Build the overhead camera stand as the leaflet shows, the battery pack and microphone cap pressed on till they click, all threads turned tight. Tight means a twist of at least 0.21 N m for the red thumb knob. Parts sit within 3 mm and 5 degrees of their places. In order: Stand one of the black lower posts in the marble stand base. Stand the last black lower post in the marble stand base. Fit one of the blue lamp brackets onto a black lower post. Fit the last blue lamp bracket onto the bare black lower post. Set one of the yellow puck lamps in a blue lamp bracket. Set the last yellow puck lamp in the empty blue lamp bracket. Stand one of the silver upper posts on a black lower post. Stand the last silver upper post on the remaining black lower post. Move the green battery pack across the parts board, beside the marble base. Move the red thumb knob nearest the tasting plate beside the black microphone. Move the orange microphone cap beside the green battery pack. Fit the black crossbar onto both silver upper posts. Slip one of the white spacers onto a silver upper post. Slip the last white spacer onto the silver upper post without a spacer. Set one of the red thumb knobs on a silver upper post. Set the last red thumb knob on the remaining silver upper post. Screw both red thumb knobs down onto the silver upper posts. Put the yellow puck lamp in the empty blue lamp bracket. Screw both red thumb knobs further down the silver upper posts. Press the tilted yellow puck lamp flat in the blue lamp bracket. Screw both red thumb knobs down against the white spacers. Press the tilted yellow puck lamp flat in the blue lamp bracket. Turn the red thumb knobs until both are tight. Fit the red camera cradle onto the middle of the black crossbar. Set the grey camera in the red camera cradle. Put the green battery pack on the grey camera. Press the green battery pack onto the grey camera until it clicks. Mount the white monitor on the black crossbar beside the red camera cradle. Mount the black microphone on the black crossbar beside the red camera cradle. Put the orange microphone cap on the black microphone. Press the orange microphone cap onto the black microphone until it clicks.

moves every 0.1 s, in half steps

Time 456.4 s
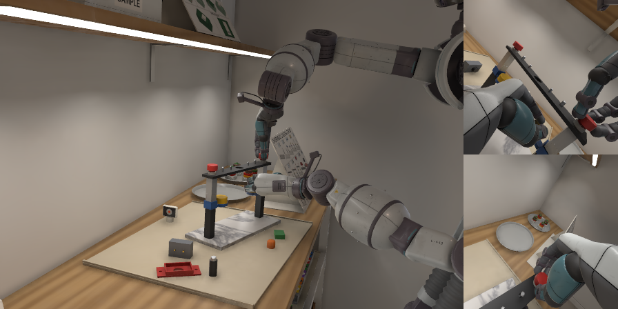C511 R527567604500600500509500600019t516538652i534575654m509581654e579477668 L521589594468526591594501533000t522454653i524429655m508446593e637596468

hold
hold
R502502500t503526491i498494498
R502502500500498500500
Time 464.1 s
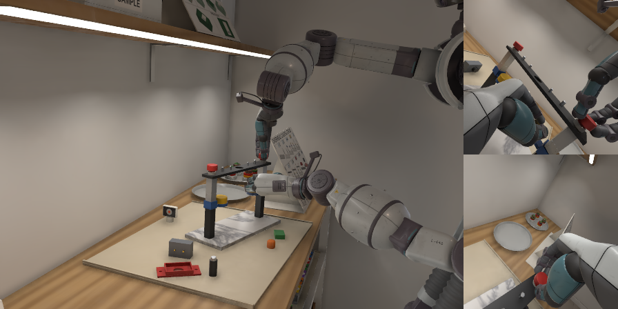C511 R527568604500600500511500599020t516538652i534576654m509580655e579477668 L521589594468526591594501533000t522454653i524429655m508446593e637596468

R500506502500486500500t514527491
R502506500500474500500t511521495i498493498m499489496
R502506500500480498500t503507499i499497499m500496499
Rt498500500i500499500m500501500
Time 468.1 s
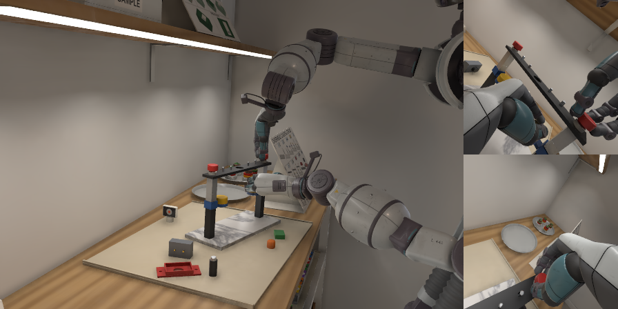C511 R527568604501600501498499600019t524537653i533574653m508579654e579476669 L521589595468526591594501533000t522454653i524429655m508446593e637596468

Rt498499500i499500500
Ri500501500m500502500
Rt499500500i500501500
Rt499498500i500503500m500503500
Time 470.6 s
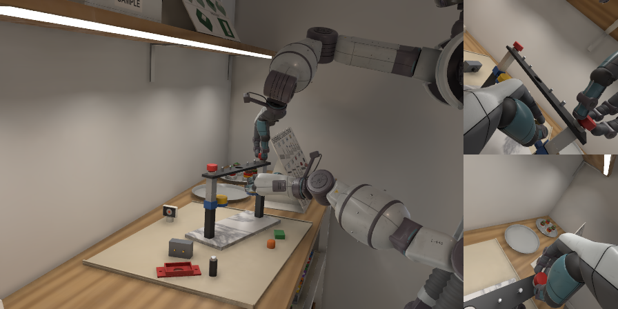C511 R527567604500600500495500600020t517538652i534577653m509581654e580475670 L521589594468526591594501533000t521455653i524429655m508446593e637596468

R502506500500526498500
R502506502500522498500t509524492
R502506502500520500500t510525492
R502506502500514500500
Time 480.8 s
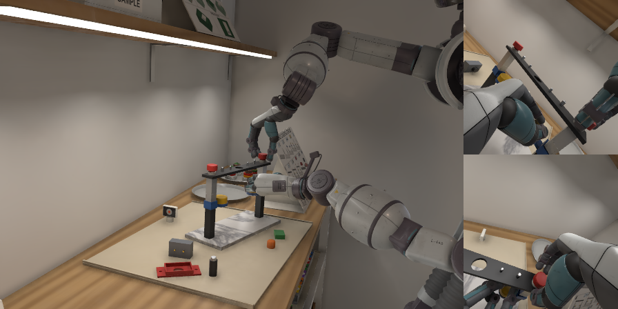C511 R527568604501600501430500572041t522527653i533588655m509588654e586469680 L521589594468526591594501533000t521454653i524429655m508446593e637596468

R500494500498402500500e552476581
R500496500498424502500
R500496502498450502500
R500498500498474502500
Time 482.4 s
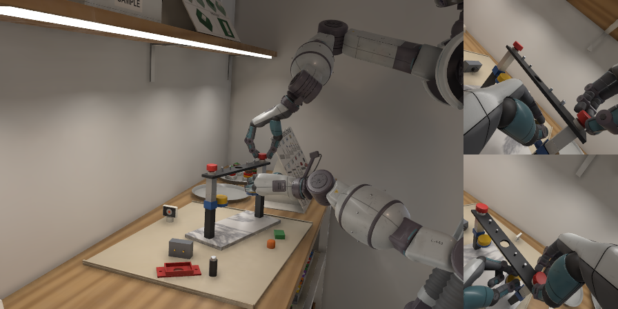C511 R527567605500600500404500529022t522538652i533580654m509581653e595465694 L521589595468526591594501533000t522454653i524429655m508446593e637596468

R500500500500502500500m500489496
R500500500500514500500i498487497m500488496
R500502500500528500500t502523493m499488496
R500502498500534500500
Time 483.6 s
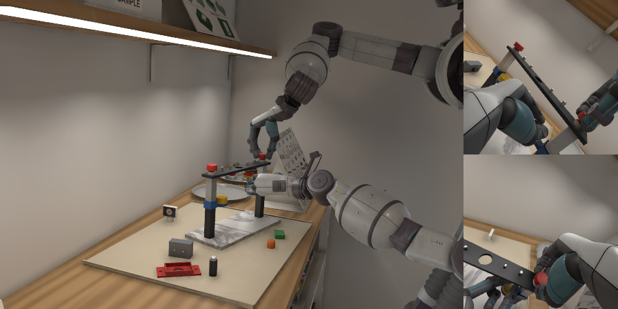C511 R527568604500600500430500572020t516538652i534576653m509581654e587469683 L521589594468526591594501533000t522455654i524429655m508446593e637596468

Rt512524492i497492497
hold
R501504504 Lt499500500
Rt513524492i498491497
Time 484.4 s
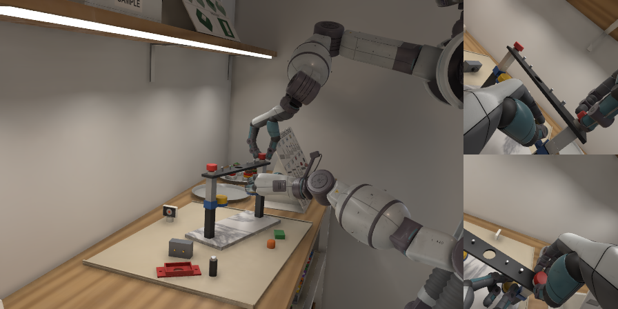C511 R527568604500600500422500562021t519538652i534577654m509581654e589468686 L521589595468526591594501533000t522454653i524429655m508446593e637596468

R502506500500500498500t497499500
Ri500501499m500501500
R500504502t499500499m500502500 Lt499500500
Rt500498499i500503500m500504500
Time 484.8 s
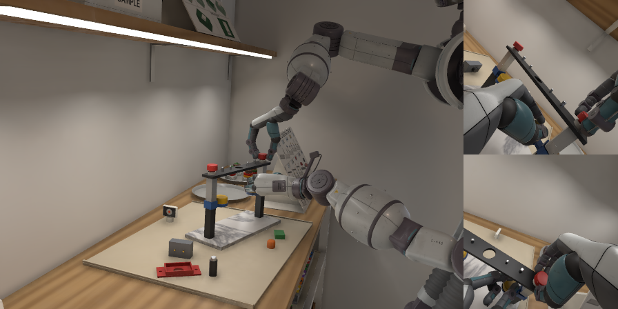C511 R527569604501600500422500563025t516536652i534579653m509583654e589468686 L521589594468526591594501533000t521455654i524429655m508446593e637596468

Rt501492500i500508501m500507500
Rt504488501i499512502m500507501
Rt504492501i500508501
Lt499500499
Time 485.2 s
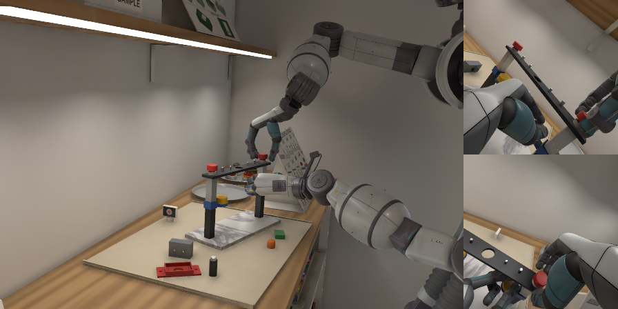C511 R527569605501600500422500563044t520526653i534590655m509590655e589468686 L521589595468526591594501533000t521454654i524429655m508446593e637596468

hold
L500500500
L503494496
L504486489
L512488470t501500500
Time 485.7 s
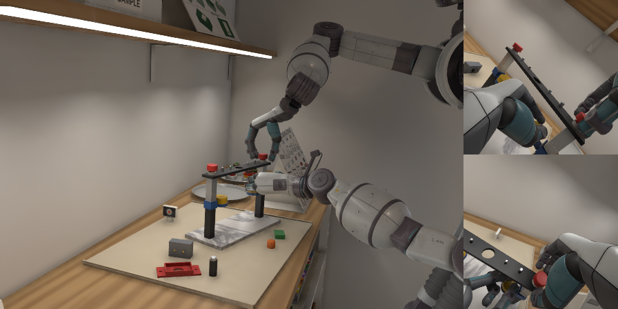C511 R527569605501600500422500563045t520525653i534590655m509590655e589468686 L521587594468526591594501533000t520454653i524429655m508446593e637595467

L517494452e522478455
L522498443e530474446
L520498445e532472449
L516496454e528474460
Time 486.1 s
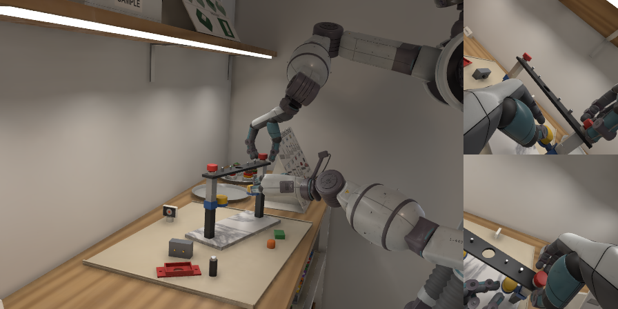C511 R528569604501600500422501563045t520525653i534590655m509590655e589469686 L525587583468526591594501533000t521454653i524429655m508446593e643590457

L512498466e521480471
L508502481e513490484
Le505498495
L498498502500500502500
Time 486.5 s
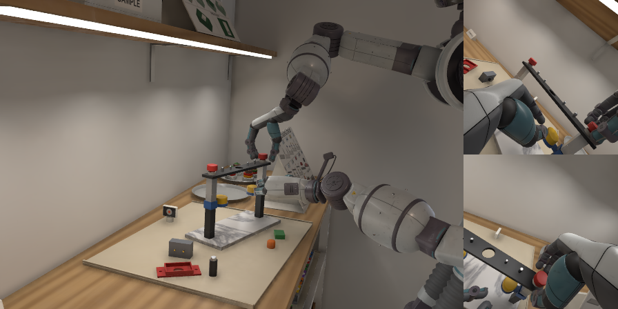C511 R528569604501600500422501563045t520525653i534590655m509590655e589469686 L527586578468526591594501533000t521454653i524429655m508446593e645587453

hold
hold
hold
Lt500506502i500491502m500500505
Lt499524504i501472504m499496526
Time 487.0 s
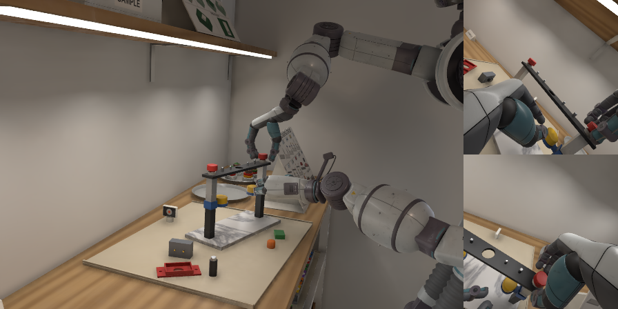C511 R527569604501600500422500563045t520525653i534590655m509590655e589468686 L527586578468526591594502533000t521456653i524427656m508446594e646588453

Lt500544502i504456501m498470550
Lt500549497i508457497m500441551
Lt501536495i508470494m502432531
Li506483496m503458509
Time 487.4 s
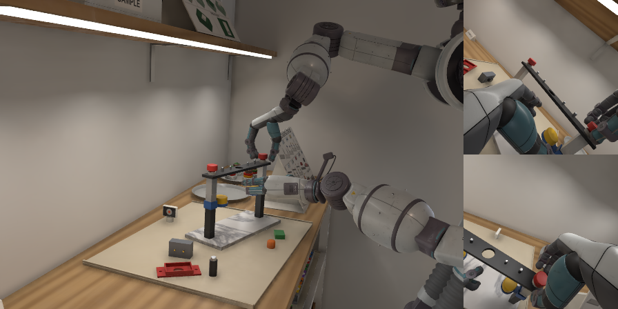C511 R527569605501600500422500563045t520525653i534590655m509590655e589468686 L527586578468526591594502533102t521507654i531378656m508391654e646588453

Lm501478501
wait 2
Lm500499500
hold
L500500498t500495501i500501500m500501500
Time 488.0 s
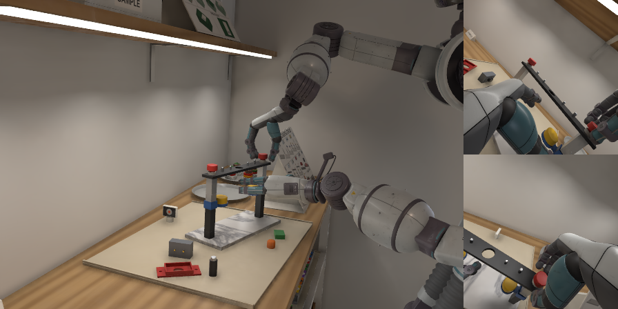C511 R527569604501600500422500563045t520525653i534590655m509590655e589469686 L527586578468526591594502533119t522513652i534371654m509370655e646588453

L505496493498502500500t500491502i500504501m500504500
L513488484492504499500t500489501i500507501m500508500
L521478471484508497500t500489500i500509500m500510500e466432429
L529470461480512496500t500489500i500510500m500510500e452398404
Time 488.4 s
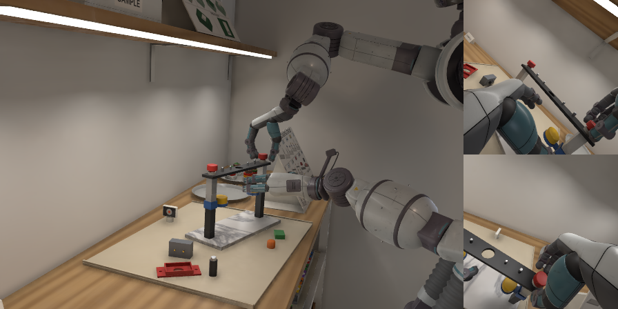C511 R527569605501600500422500563045t520525653i534590655m509590655e589469686 L530584575471532590595502530103t522501653i534379655m509378655e643581446

L533466451477514494500t500490500i500510500m500510500e455380398
L536464448473516493500t500489500i500510500m500511500
L535462453472516495500t500489500i500510500m500511500
L524462458472516497500t500489500i500510500m500511500
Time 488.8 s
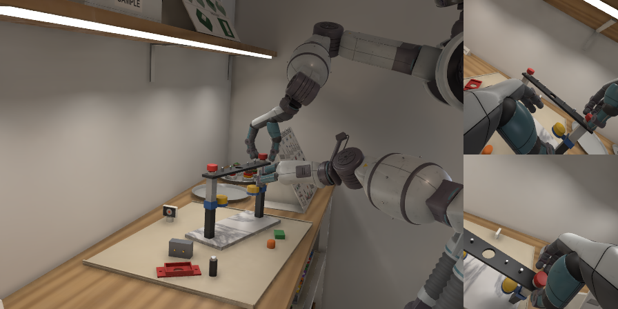C511 R527569604501600500422500563045t520525653i534590655m509590655e589468686 L537577564481549585598503520076t522488653i534392655m509391655e633553425

L513464462470518497500t500490500i500511500m500511500
L500464467468518496500t500491500i500511500m500511500
L487464471468518498500t500492500i500511500m500511500
L474464477467518500500t500499500i500505500m501505500
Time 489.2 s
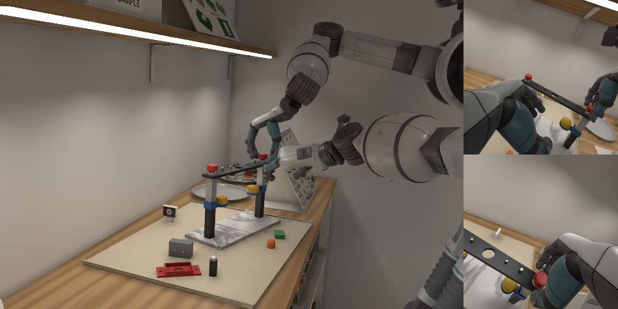C511 R527569604501600500422500563045t520525653i534590655m509590655e589469686 L539571557492567574600505507051t522476653i534406655m509405655e618519416

L463466481465518500500t500498500i500505500m501505500e457436502
L452468485465518500500t500497500i500503500m500504500e473514513
L443470490467518502500t500491499i500506499m500505499e475568524
L436472496469518503500t499500500i500501500m500501500e464598540
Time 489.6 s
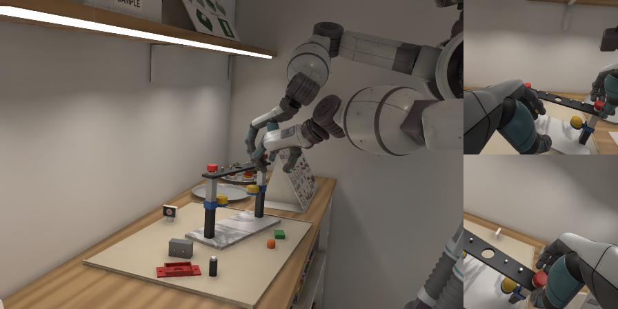C511 R528569605501600500422500563045t520525653i534590655m509590655e589469686 L529564552499583556600506493041t522472653i534412655m509411654e611517418

L431472502469518504500t500501500e451610556
L422472506467518504500t500502500e435618576
L417476509466518506500e426620596
L412476513466520506500e418596603
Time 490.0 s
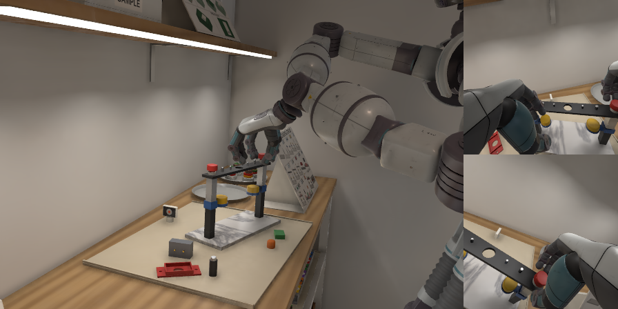C511 R527569604501600500422500563045t520525653i534590655m509590655e589469686 L513559552502594535598506479041t521473653i534411655m509411655e598541433

L413480511466518506500e412546592
L413486511466518508500e413508578
L413496509466518508500
L424516506470516507500
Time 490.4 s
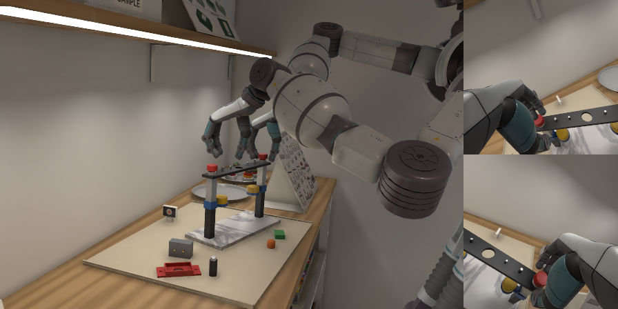C511 R527569605501600500422500563045t520525653i534590655m509590655e589469686 L495556553502599511593503464041t522472653i534411655m509411655e581547451

L440538505477512506500
L465548502485506505500
L486542499
L498526498500500502500
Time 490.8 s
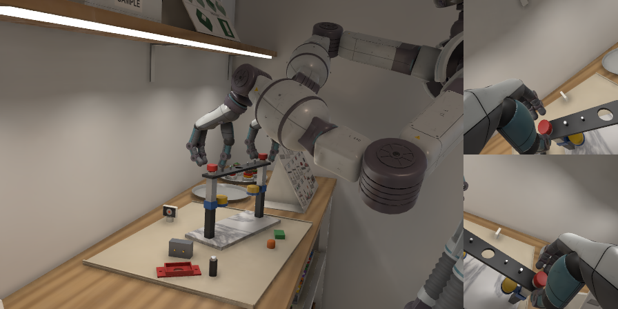C511 R527569605501600500422500563045t520525653i534590655m509590655e589469686 L486564553500600499591500459041t522472653i534411655m509411655e576548457

hold
hold
hold
L500504502
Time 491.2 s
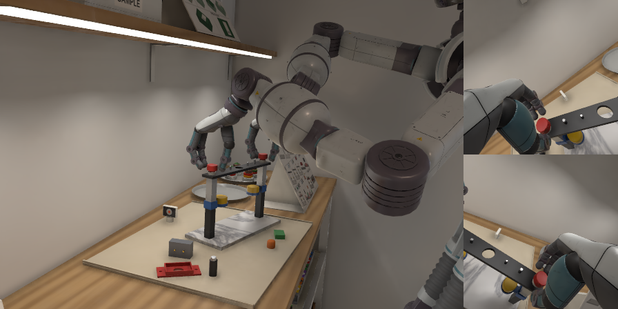C511 R527569604501600500422500563045t520525653i534590655m509590655e589469686 L486565553499600500591501459041t522472653i534411655m509411655e577548456

L499502504t500499500i500503500m500502500
Lt500495500i500506500m500505500
Lt500492500i500509500m500509500
Lt500490500i500506500m500510500
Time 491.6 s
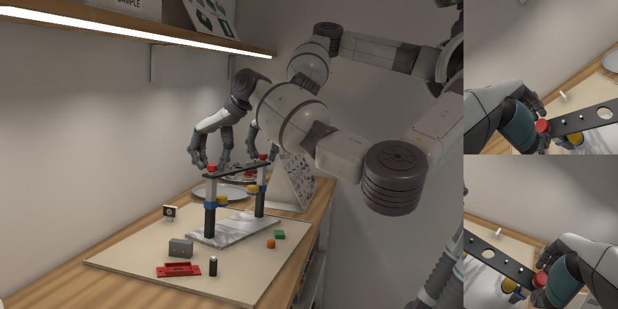C511 R527569604501600500422500563045t520525653i534590655m509590655e589469686 L486566554499600500591501459032t522468653i534417655m509416655e576549457

Lt500495500i500506500m500505500
Lt500501500i500502500m500501500
Lt501492497i499506498m499504498
Lt502480494i498510496m499509496
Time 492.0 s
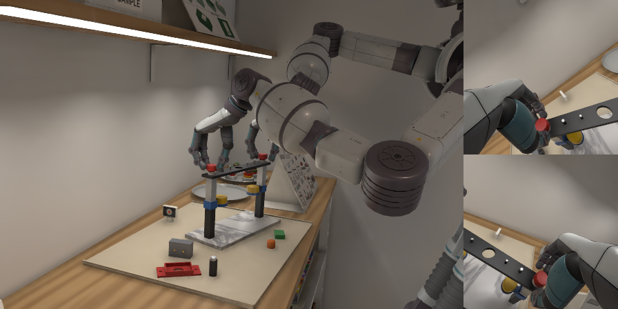C511 R527569604501600500422500563045t520525653i534590655m509590655e589469686 L486566553499600500591501459023t522465653i534421655m509422654e576549457

L500500500500502500500t502480494
L500500500500514502500i499510497
L500502500500528502500
L500502498500536500500t501482495
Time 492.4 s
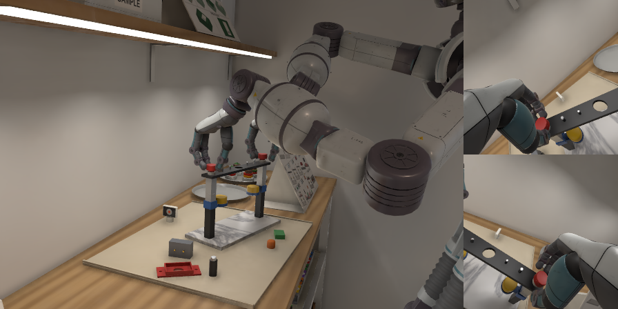C511 R527569604501600500422500563045t520525653i534590655m509590655e589469686 L486566553498600499585501447021t524464652i534421654m508423653e577548455

L500504500500536498500t500479494i498512497m500508497
L498504500500532498500t499476493i498514496m500509497
L500504500500530500500t498475492i498515495m500509496
L500504500500528500500
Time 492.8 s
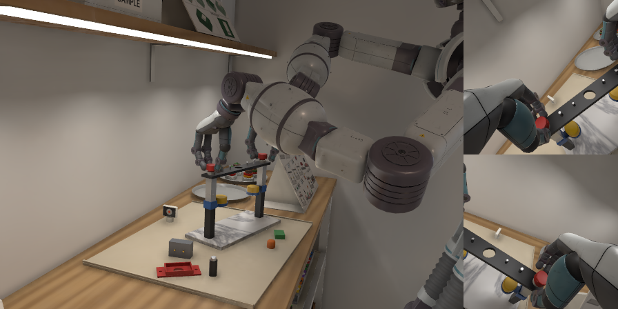C511 R527569604501600500422500563045t520525653i534590655m509590655e589469686 L486567553498600500571501429019t525462653i534422654m508425653e577546454

L502504500500524500500t497476492
L500502502500522498500m500508497
L500502502500520498500
L500502502498514500500
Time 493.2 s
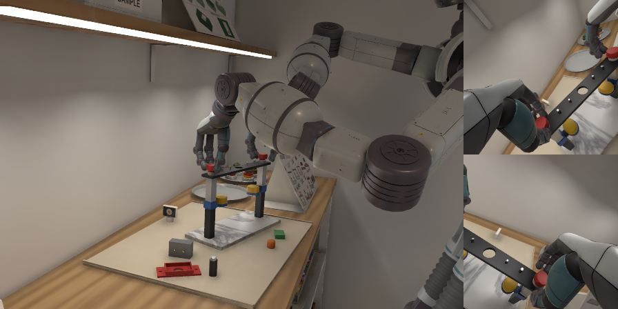C511 R527569604501600500422500563045t520525653i534590655m509590655e589469686 L485567553499600500560501420018t526462653i535422654m508425653e576546455

Lt495476492
hold
hold
L502504500500486500500t494476492
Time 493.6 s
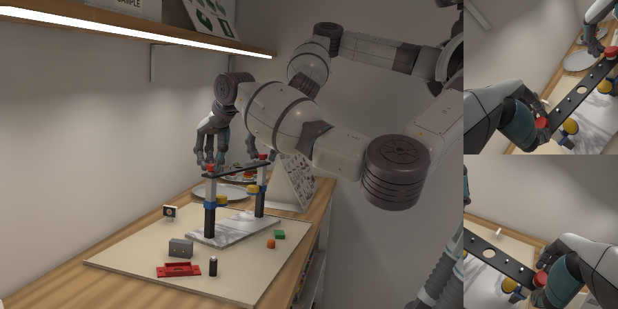C511 R527569604501600500422500563045t520525653i534590655m509590655e589469686 L486567553499600499559500419018t526462653i535422654m508425653e576545455

L502506500500472500500t495482494i498511497m500505498
L502506500500478500500t499494498i499504499m500502499
Lt502500500i500499500m500501500
Lt502500500m500501500
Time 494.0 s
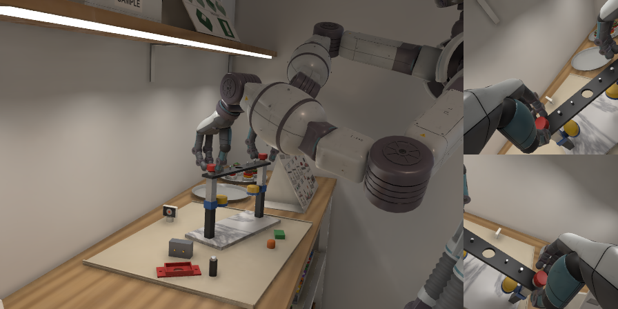C511 R528569604501600500422500563045t520525653i534590655m509590655e589469686 L486567553498600500569501428021t525464653i535421654m508424653e577546454

Lt502500500i500499500m500499500
Lt501500500i500499500
Lt501502500i500497500m500497500
Lt499507500i499492500m500490500
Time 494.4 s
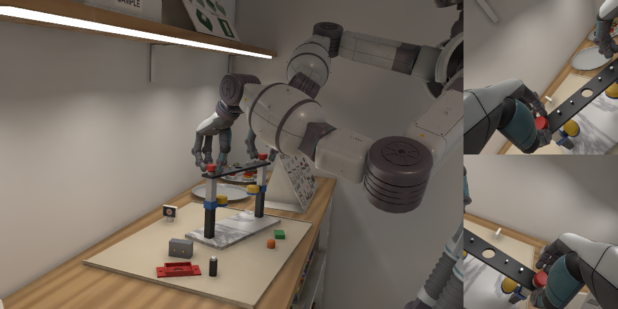C511 R527569604501600500422500563045t520525653i534590655m509590655e589469686 L486567553499600499569500428026t526466653i535419654m508422653e577546454

Lt497511500i499490500m501485501
Lt496508500i499493500m501489501
Lt497503500m501496501
hold
hold
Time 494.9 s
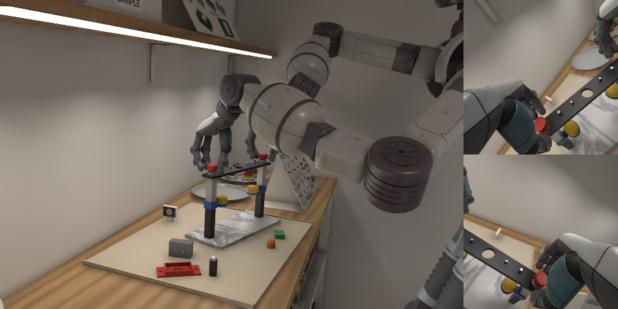C511 R527569605501600500422500563045t520525653i534590655m509590655e589469686 L486567553499600499569501428044t522474653i534410654m509410654e577546454

Lt499500500
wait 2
R501488504500498500500 L491496494500502500500
R503474509500494500500e514478513 L480496488500506500500
R505460517500488500500e526466527 L463508479500510500500
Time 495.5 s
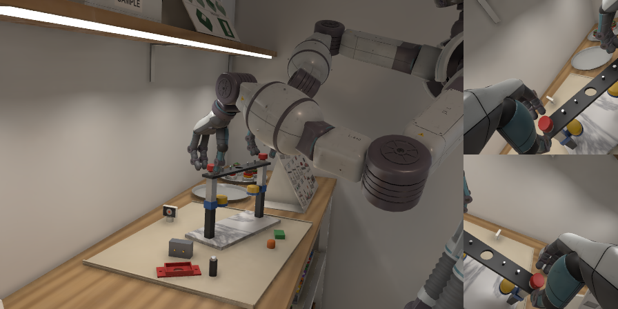C511 R528565606500600500420500560045t520525653i534590655m509590655e590467687 L483567552498600500567501426044t521475653i534410654m509410654e576546455

R509454528500480500500e539464544 L451530469500514500500t500502500i500497500m500497500
R513446539500474500500t501501500e552466560 L438548460500516500500t500505500i500494500m500494500
R515440543500470500500e563464568 L431550457500518500500t500507500i500493500m500493500
R515446541500472500500e562470564 L436558450500520500500
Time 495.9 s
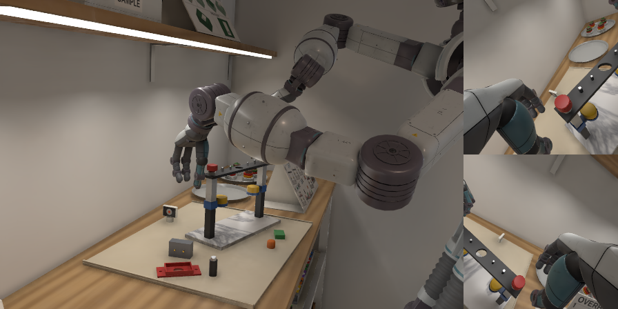C511 R531554614500600501410500544044t521526653i534590655m509590655e600459698 L469576543499600500557500418056t521480653i534404654m509404654e574546458

R512456537500476500500e554478552 L446564441500522500500
R508468526498482500500e542486538 L460568430500522502500
R505476515498488500500 L475566424500524502500
R503490507500494500500 L492566419498522500500
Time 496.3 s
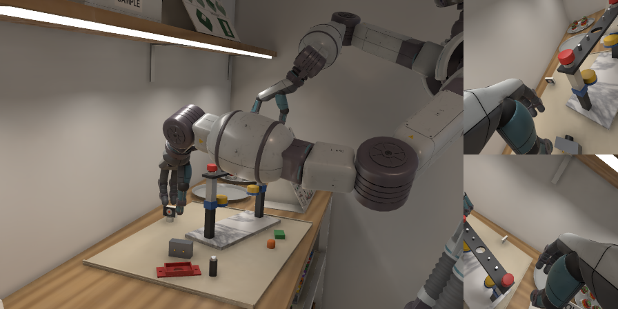C511 R532547619500600500406500533044t521526653i534590655m509590655e609455707 L462590528499600500543501410059t521482653i534403654m509403654e573548461

R502498502 L505566418498522500500
L511562417500522502500
L517558420500520500500
L523552429498518500500
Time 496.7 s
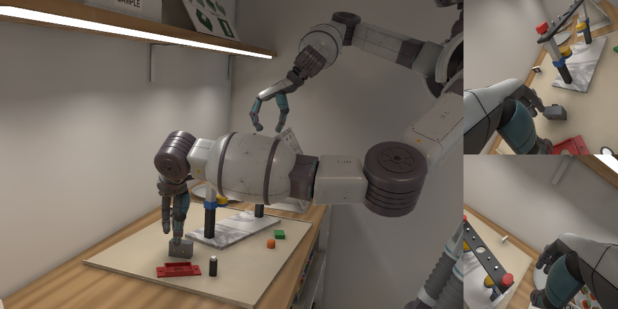C511 R532547619500600500405500533044t521526653i534590655m509590655e610455707 L465603511499600500528501404059t521482653i534403654m509403654e576549458

L521544439498516500500
L517532452498512500500
L512522468500506500500
L507512485
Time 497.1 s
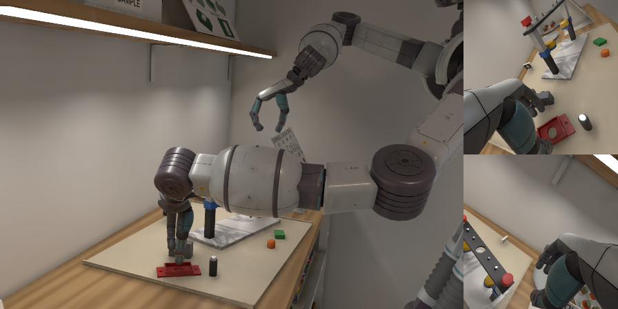C511 R532547619500600500405500533044t521526653i534590655m509590655e610455707 L468609502498600500521501402059t521482653i534403654m509403654e579550455

hold
hold
L500510502498500500500
L502522502
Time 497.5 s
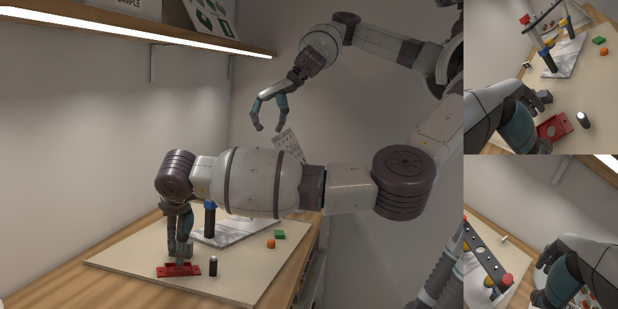C511 R532547619500600500405500533044t521526653i534590655m509590655e610455707 L468611502498600499521500402059t521482653i534403654m509403654e579550455

L502532502
L500532500t500497500i500501500m500502500
L500530500t500494500i500505500m500505500
L500522500
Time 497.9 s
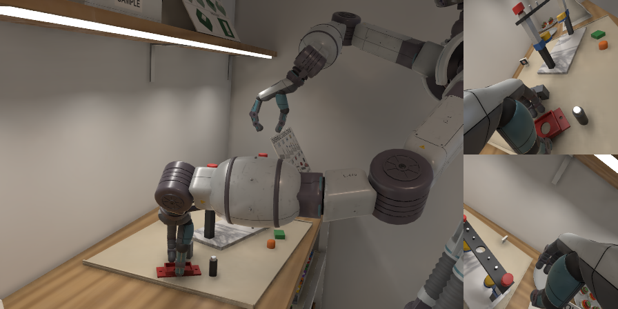C511 R532547619500600500405500533044t521526653i534590655m509590655e610455707 L468617502498600499521500402052t521478653i534406654m509406654e579553457

L502512500t500496500i500505500m500505500
L502504500t500501500i500504500m500505500
Li500504500m500505500
Lt501500500i500499500m500500499
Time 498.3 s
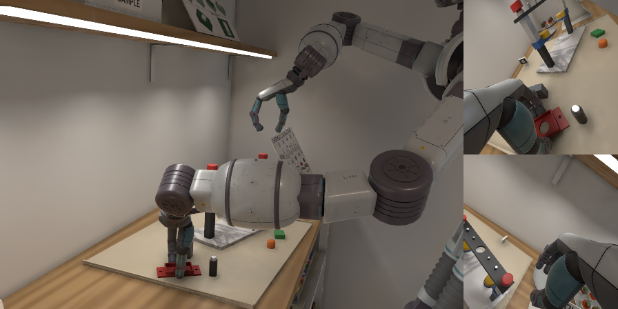C511 R532547619500600500405500533044t521526653i534590655m509590655e610455707 L468618502498600499521500402048t521478653i534410654m509411655e580553457

Lt501494500i500499500m500500499
L500498500t501490499i500502500m500501500
L498486500t500491499i499504500m500504500
L498474500i499505499m500505499
